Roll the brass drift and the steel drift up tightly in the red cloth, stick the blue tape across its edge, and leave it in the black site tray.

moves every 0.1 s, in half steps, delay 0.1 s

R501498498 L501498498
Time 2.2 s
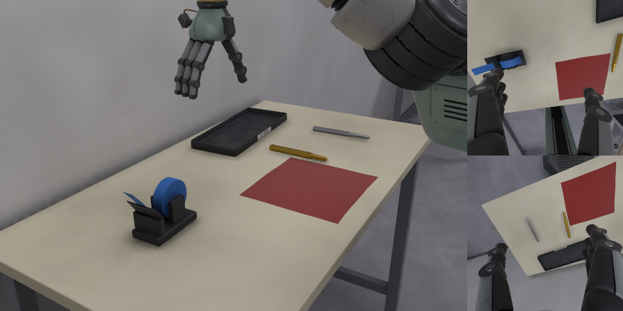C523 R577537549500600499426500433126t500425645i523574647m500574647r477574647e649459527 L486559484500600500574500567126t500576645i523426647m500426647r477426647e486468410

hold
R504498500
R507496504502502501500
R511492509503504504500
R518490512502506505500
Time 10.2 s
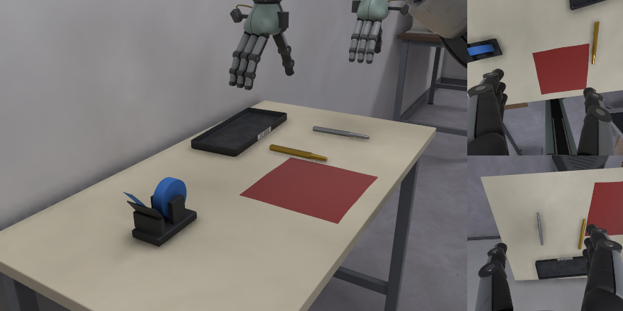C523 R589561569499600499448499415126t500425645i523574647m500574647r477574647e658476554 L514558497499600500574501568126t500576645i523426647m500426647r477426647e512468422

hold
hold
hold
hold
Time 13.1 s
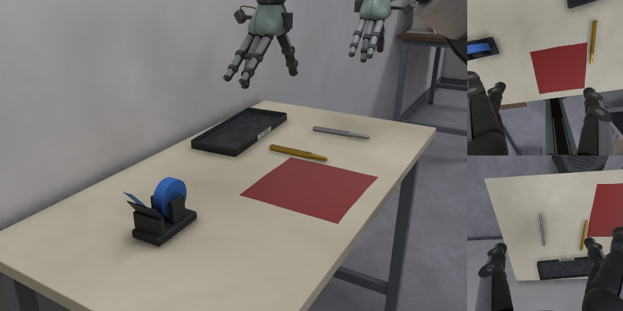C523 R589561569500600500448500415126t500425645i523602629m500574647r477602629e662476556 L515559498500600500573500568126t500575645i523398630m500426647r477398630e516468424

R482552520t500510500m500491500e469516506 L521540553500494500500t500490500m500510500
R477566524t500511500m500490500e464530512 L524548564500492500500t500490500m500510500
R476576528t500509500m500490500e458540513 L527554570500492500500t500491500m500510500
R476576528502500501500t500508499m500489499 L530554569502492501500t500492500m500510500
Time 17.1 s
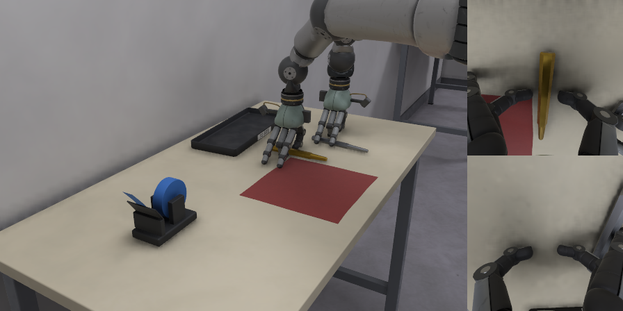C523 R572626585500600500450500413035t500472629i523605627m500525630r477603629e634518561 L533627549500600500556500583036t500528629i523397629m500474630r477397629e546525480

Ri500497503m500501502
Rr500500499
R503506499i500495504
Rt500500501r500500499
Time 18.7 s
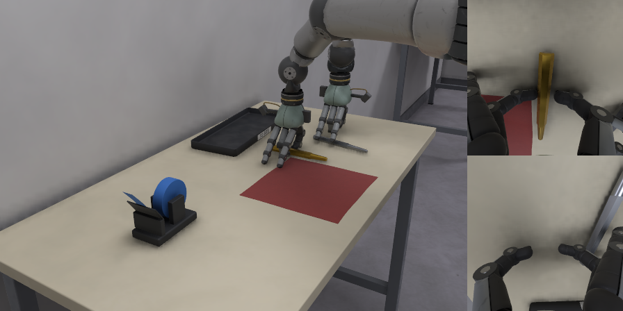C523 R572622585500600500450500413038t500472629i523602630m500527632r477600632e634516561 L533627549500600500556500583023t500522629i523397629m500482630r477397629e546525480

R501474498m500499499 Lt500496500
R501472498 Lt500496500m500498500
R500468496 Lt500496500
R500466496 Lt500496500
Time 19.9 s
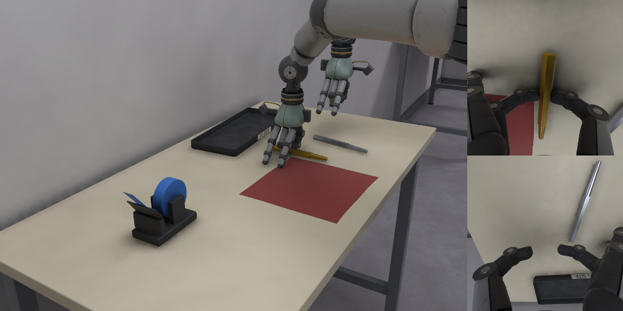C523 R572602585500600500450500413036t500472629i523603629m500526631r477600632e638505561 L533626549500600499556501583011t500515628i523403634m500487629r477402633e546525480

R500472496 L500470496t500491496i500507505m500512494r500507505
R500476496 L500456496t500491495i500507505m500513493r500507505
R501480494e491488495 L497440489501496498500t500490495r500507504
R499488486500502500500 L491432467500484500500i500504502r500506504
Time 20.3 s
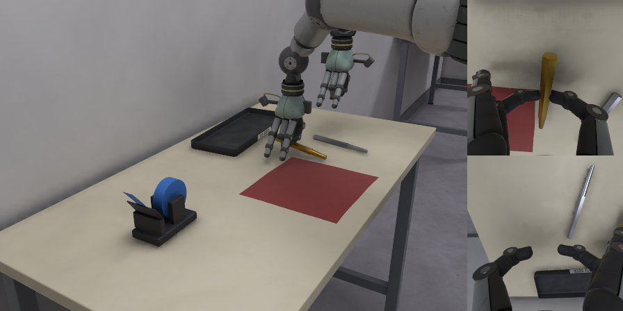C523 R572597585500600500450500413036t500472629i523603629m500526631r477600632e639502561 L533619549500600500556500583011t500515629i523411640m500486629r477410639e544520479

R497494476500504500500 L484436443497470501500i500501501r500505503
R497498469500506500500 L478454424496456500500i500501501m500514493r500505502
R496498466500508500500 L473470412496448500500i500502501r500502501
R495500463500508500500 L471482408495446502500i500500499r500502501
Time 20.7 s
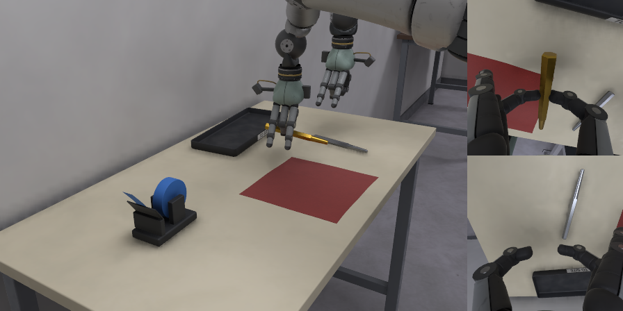C523 R571596581500600500447500415036t500472629i523603629m500526631r477600632e639501561 L529608537499600498533502594011t500514629i523412641m500486630r477417643e530509470

R497500460500508500500 L471484408493446501500i500498499m500514492r500504502e443480438
R498498458500508500500 L473484409494446499500r500503501e450474438
R496496459500510500500 L473482409494446499500e455472436
R497498457500510500500 L471484408494446499500r500502501e456482432
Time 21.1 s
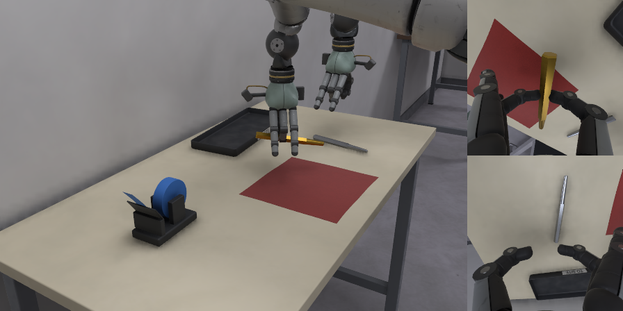C523 R570596573501600500442500419036t500472629i523603629m500526631r477600632e640501561 L523605518500600494493506600011t500514629i523414642m500486630r477420644e516505455

R496500459500508500500 L471484408495446497500e457488428
R495498463500508500500e490490494 L470484410495446497500e465482428
R496498466499508502500e489482491 L471484408495446497500e468484425
R499498470500506500500e490486492 L472482411495446497500
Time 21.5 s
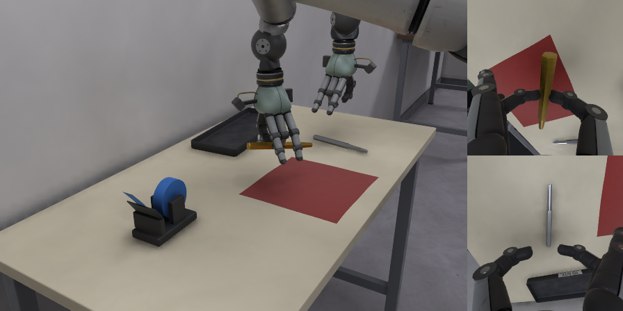C523 R569596564501600500437501423036t500472629i523603629m500526631r477600632e639500561 L516602498505600492454509588011t500514629i523413641m500486630r477422645e506500439

R500498475500506500500 L473482412495448497500
L475484422496452495500
L480488436497460496500
L491492463499478497500
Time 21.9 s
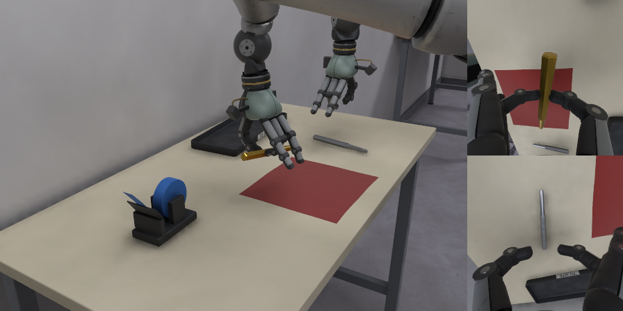C523 R569596560501600500434500425036t500472629i523603629m500526631r477600632e638498560 L510599481510599492425513565011t500514629i523413641m500486630r477422645e499500420

L500494488498494499500
hold
hold
hold
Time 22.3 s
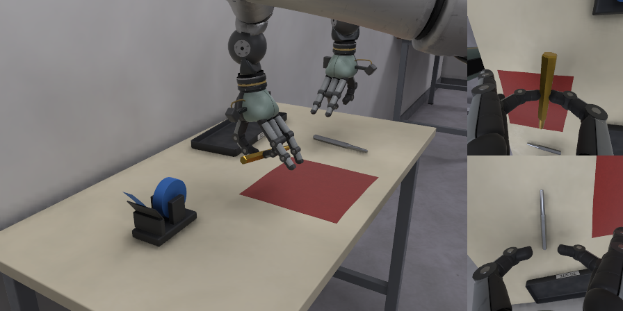C523 R569596561501600500434500425036t500472629i523603629m500526631r477600632e638498560 L509599478511599492421514560011t500514629i523413641m500486630r477422645e498500415

R502502497
R502520501
R502542505
R499566511502502501500
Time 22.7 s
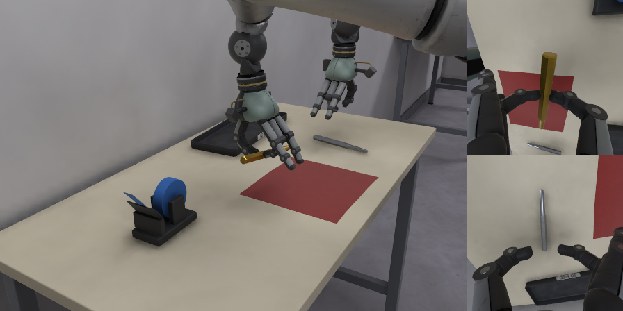C523 R569600561501600500434500425036t500472629i523603629m500526631r477600632e638499560 L509599478511599492421514560011t500514629i523413641m500486630r477422645e498500415

R499580511501504503500
R501578507
R504570505
R502550501
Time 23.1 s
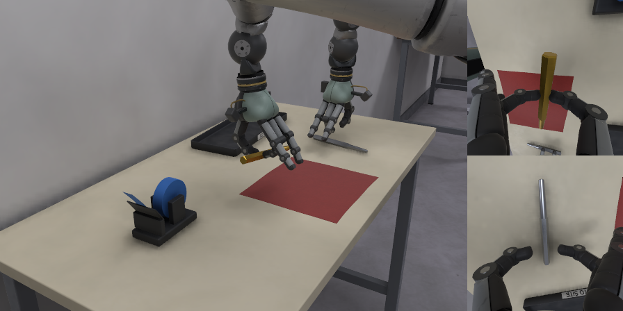C523 R568616563500600500433500426036t500472629i523603629m500526631r477600632e635509561 L509599478511599491421514560011t500514629i523413641m500486630r477422645e498500415

R501534498
R503524499
R503520499
R502518501e489506496
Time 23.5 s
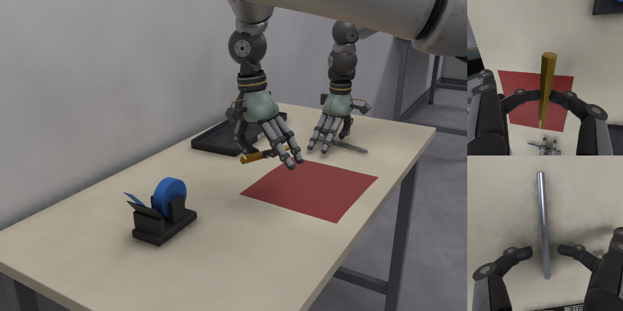C523 R568624563500600500433500426036t500472629i523603629m500526631r477600632e634515561 L509599478511599491421514560011t500514629i523413641m500486630r477422645e498500415

R503518499e486508492
R503510499
R504504497r500505496
Rt500500501r500505495
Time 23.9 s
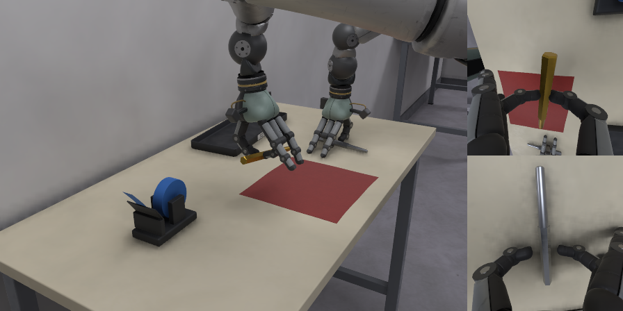C523 R568626563499600500433499426036t500472628i523603629m500526630r477600631e633516561 L509599478511599491421514560011t500514629i523413641m500486630r477422645e498501415

Rr500505495
Rt500501501m500499501r500499500
R503500499t500505501m500496501r500498502
R503498499
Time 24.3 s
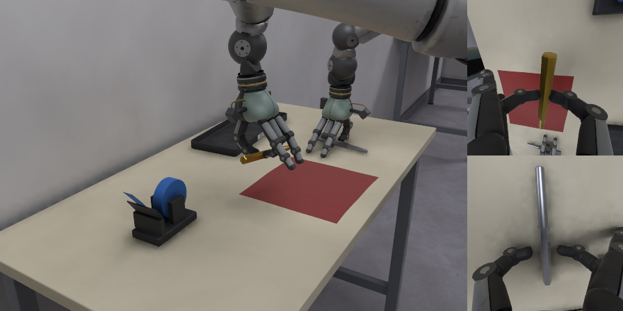C523 R568626563499600500433500426035t500472628i523603629m500525630r477603628e633516561 L509599478511599491421514560011t500514629i523413641m500486630r477422645e498501415

Rm500496501
R504500497t500503500m500496501
Rt500503500m500495500
Rt500503500m500495500
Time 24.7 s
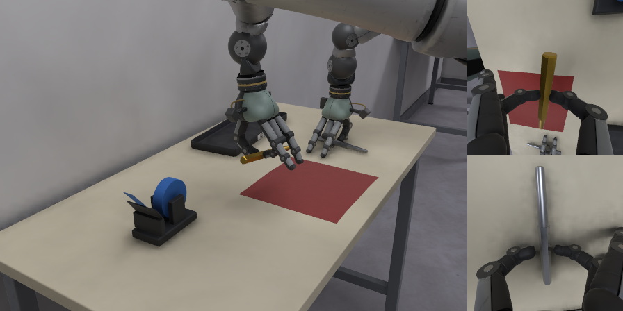C523 R568626563499600500433500426025t500477629i523603629m500520630r477603629e633516561 L509599478511599491421514560011t500514629i523413641m500486630r477422645e498501415

Rt500503500m500495500
Rt500503500m500495500
Rt500504500m500496500
Rt500504500m500501500
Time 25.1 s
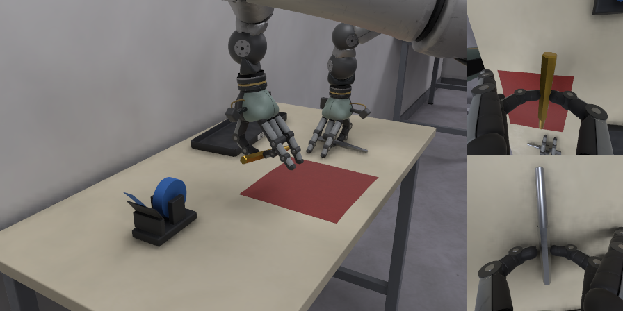C523 R568626563499600500433500426017t500480629i523603629m500515630r477602629e633516561 L509599478511599491421514560011t500514629i523413641m500486630r477422645e498501415

Rt500504500
Rt500501500
Rt500502499i500498502m500494498r500498501
Rt500505497i500494505m500488495r500494505
Rt500507495m500484492r500494505
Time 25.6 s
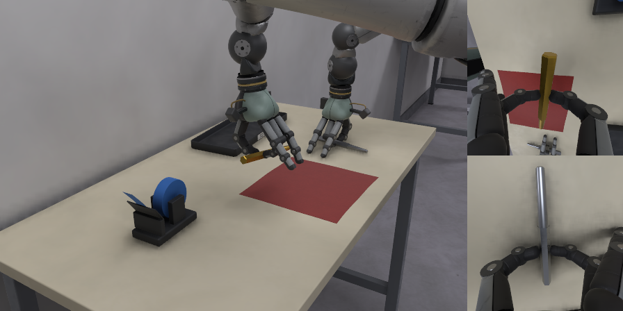C523 R568626563499600500433500426013t500483628i523602630m500514630r477601630e633516561 L509599478511599491421514560011t500514629i523413641m500486630r477422645e498501415

Rt500507496i500494505m500487493r500494505
R504492500t500509496i500494505m500487494r500494505
R504484500i500494505r500494505
R504480500i500494505r500494505
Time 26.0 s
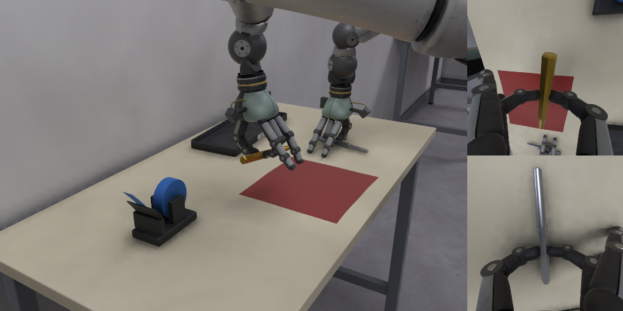C523 R568625563499600500433499426008t500484628i523597634m500510629r477597634e633516561 L509599478511599491421514560011t500514629i523413641m500486630r477422645e498501415

R501474498t500509495i500493505m500486492r500493505
R501462498
R500448496501498498500
R496436486500486500500t500510495i500495503r500496502
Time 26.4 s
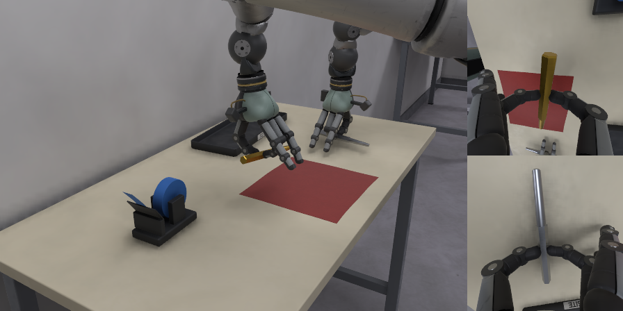C523 R568619563500600500433500426008t500485628i523590639m500510630r477589640e634513561 L509599478511599491421514560011t500514629i523413641m500486630r477422645e498501415

R491434470499472502500r500496502
R487448458497460501500i500496503r500496502
R483466449497452501500i500496502m500485491r500495503
R482482446498450499500i500498501r500495502e469480483
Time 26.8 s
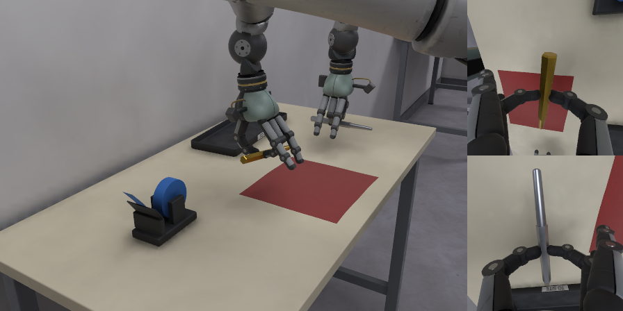C523 R566608556499600499452499412007t500485629i523586642m500511631r477585642e635505560 L509599478511599491421514560011t500514629i523413641m500486630r477422645e498501415

R481484444497446501500i500501499r500496502e468476480
R483486447497448501500i500499500e471482482
R483484447497448501500r500497501
R482484446497448501500i500497501
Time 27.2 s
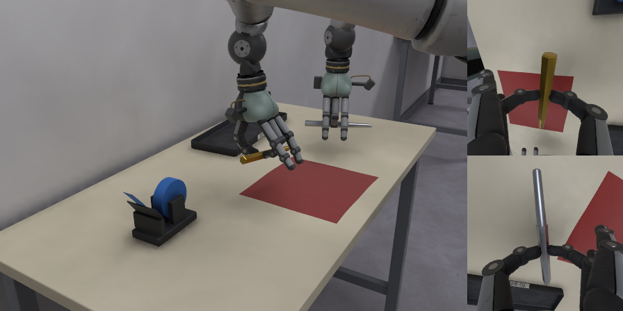C523 R561605545500600497490497401007t500485629i523584643m500511631r477580644e629500557 L509599478511599491421514560011t500514629i523413641m500486630r477422645e498500415

R482486446496448500500i500496502
R483484445497448498500
R483484447498450499500i500496502
R482484446498448499500
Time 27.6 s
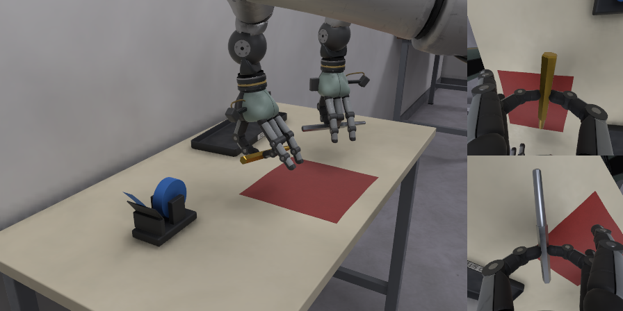C523 R557602533502600495529494404007t500485629i523580645m500511631r477577645e623497552 L509599478511599491421514560011t500514629i523413641m500486630r477422645e498500415

R483486447498448499500e462482465
R483484445497448498500e462480461
R483484447497450498500e464482462
R485486453498454499500
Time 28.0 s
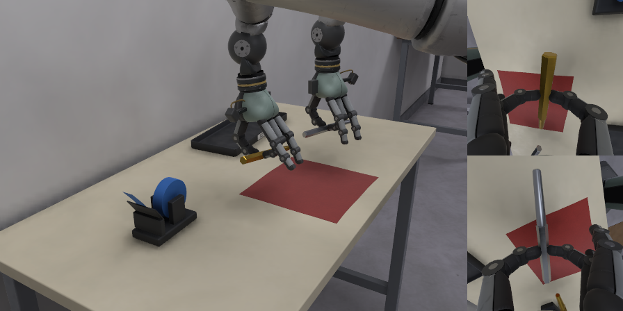C523 R553599521505600494563492423007t500485629i523578645m500511631r477577645e615493545 L509599478511599491421514560011t500514629i523413641m500486630r477422645e498500415

R487488461500460500500
R495494476500478500500
hold
R504496500
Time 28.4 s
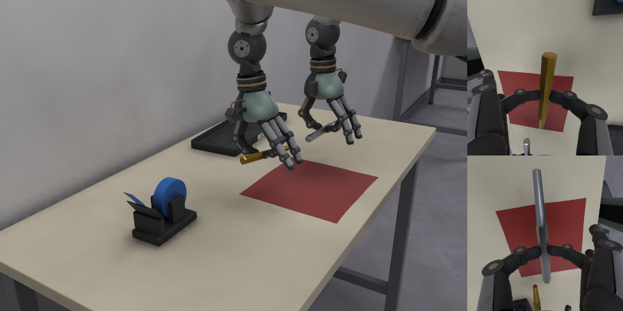C523 R550598515507600495579491439007t500485629i523578645m500511631r477577645e610490539 L509599478511599492421514560011t500514629i523413641m500486630r477422645e498500415

R504496500499500502500
hold
R503496499500500500500
hold
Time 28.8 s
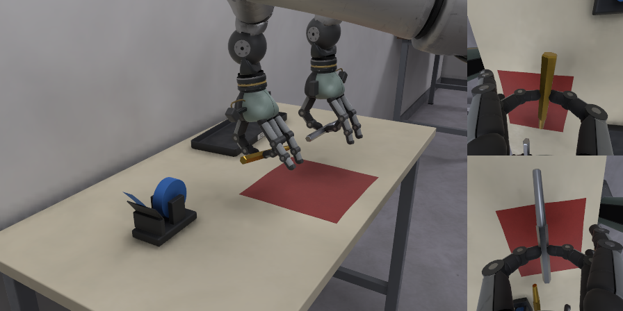C523 R550598515506600494579492440007t500485629i523578645m500511631r477577645e610490539 L509599478511599491421514560011t500514629i523413641m500486630r477422645e498500415

hold
L503496502
hold
L504496500
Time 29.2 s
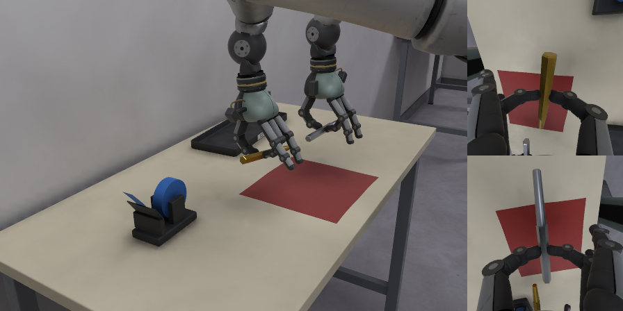C523 R550598515507600495579491440007t500485629i523578645m500511631r477577645e610490539 L509599478511599492421514560011t500514629i523413641m500486630r477422645e498500415

hold
R503498499
B496502502
B486509507
B473518513
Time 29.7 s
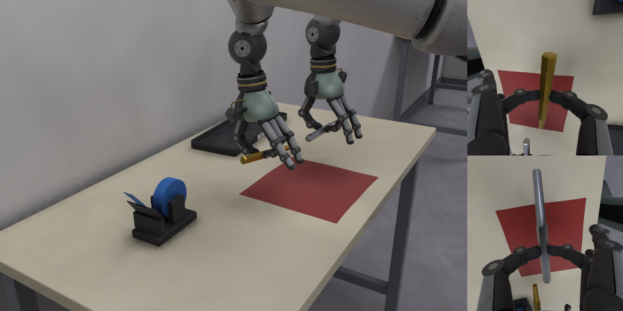C523 R550598514507600494579491440007t500485629i523578645m500511631r477577645e610490538 L509599478511599491421514560011t500514629i523413641m500486630r477422645e499500414

B465524517
B464524518
B473518514
B487509507
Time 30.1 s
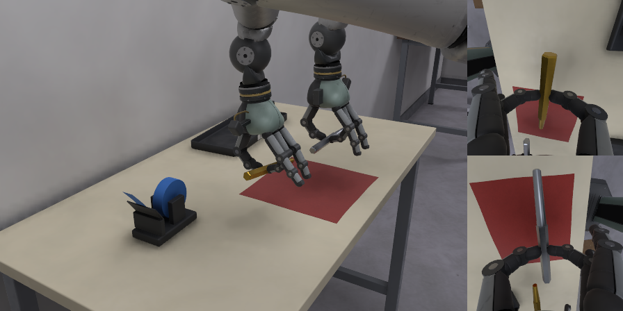C523 R550597494507600495582492443007t500485629i523578645m500511631r477577645e608490521 L510598455512599492419514556011t500514629i523413641m500486630r477422645e502500392

hold
hold
hold
hold
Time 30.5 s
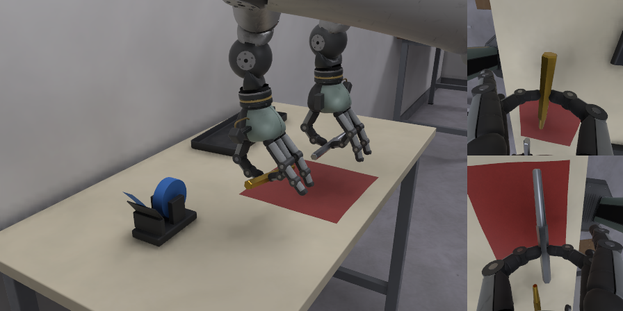C523 R549598491507600495582491444007t500485629i523578645m500511631r477577645e607490517 L510599452512599492418514555011t500514629i523413641m500486630r477422645e503500388

Rt500509495m500484490
hold
hold
hold
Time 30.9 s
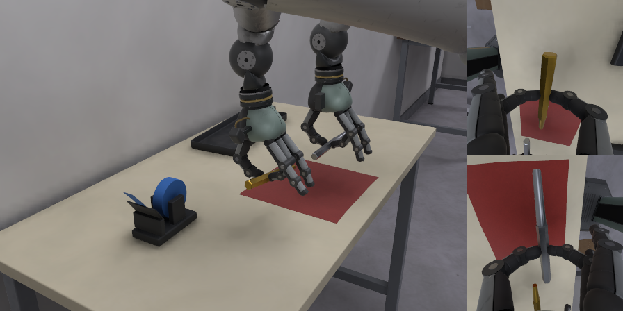C523 R549597489507600495583492444007t500485629i523578645m500510631r477577645e607490517 L510598450512599493418514555011t500514629i523413641m500486630r477422645e503500387

hold
R505518498498500499500
R508540498497502496500
R512562500498502495500
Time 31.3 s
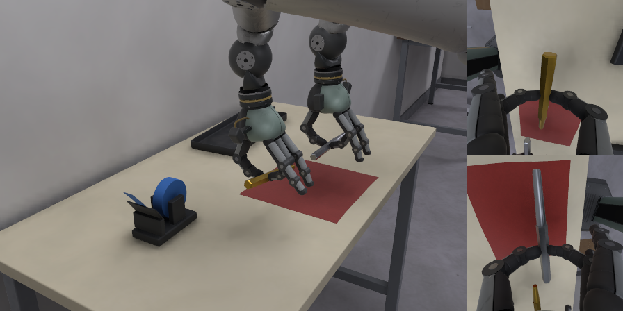C523 R549601490508600494582490444007t500485629i523578645m500510631r477577645e606493517 L510599450512599492418514555011t500514629i523413641m500486630r477422645e503500387

R511574501498502495500
R510574503497502496500
R505562503
R504542500
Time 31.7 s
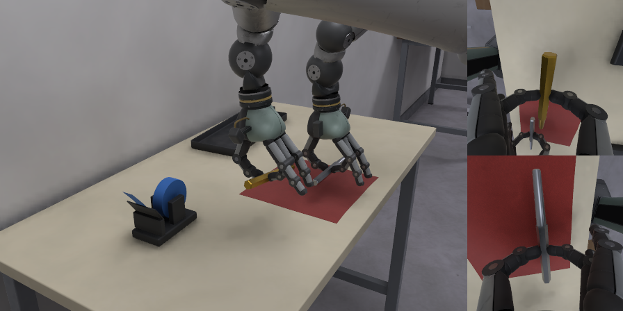C523 R551615490511599492581486443007t500485629i523578645m500510631r477577645e603502517 L510599450512599492418514555011t500514629i523413641m500486630r477422645e503500387

R504528497500500500500
R503518499
R503514499
R504508500
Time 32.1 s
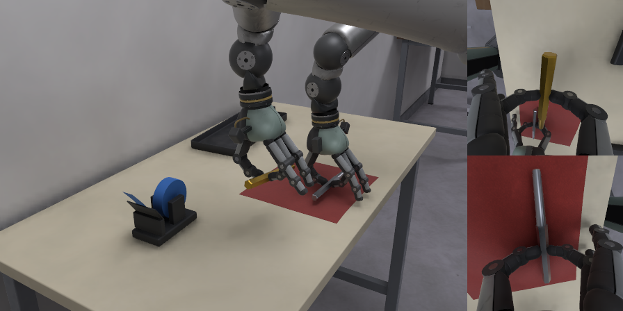C523 R551623490512599492581486443007t500485629i523578645m500510631r477577645e601508517 L510599450512599492418514555011t500514629i523413641m500486630r477422645e503500387

hold
hold
hold
hold
hold
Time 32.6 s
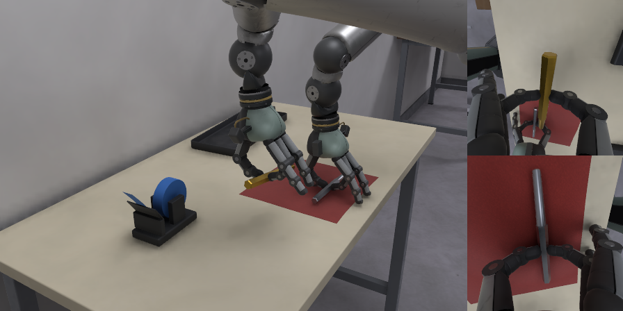C523 R551624490512599492581486443007t500485629i523578645m500510631r477577645e601509517 L510599450512599492418514555011t500514629i523413641m500486630r477422645e503500387

hold
R503496502
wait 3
Rt500505498m500492495
Rt500501500m500499500
R503496499t500499500m500501500
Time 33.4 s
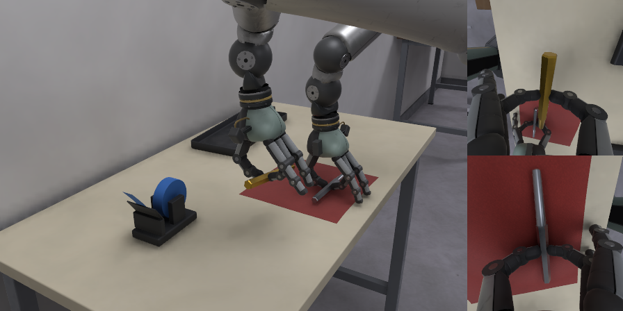C523 R551624490512599492581486443007t500485629i523578645m500510631r477577645e601508517 L510599450512599492418514555011t500514629i523413641m500486630r477422645e503500387

R503492499 L505496503
R503482499t500499499m500501499 L518504521e506490531
R504470500t500497500i500509495m500505500r500509495 L536510543e512488557
R505458503t500494500i500514492m500508500r500516491 L550516562e514502574
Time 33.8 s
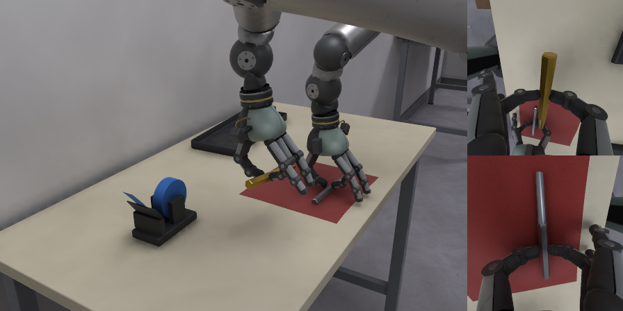C523 R551622490512599492581486443009t500484629i523578645m500511631r477577645e601507517 L511599452512599492418514555011t500514629i523413641m500486630r477422645e503500389

R508450507500496500500t500495500i500514492r500517490 L556520572e515516579
R527450522501482503500t500497500i500513491r500512492 L558522576e521518585
R547456542503468506500i500511492r500509494e542446528 L560522577502502501500
R564466558503460506500i500509493r500507495e554446535 L560522577
